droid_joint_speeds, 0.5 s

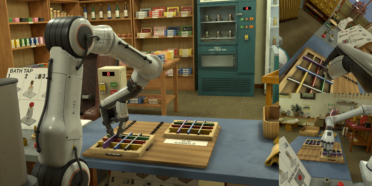R joints 3 6 107 12 90 -137, 499 110 51, 0 1 -100, -7 100 1, 0, tips 21 53 176, 23 77 178, 8 61 90, -15 60 81, -31 59 74. Torso joints 320. Base. Camera -547 -558 464, 86 46 -21, 46 -89 -5

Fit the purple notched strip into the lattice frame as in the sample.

[0.01, 0.03, 0.01, 0.02, 0.00, -0.03, 1.00, 0.000, 0.000, 0.000, 0.000, 0.000, 0.000, 0.000, 0.000, 0.000, 0.000, 0.000, 0.000, 0.000, 0.000, 0.000, 0.000, 0.000, 0.000, 0.000]
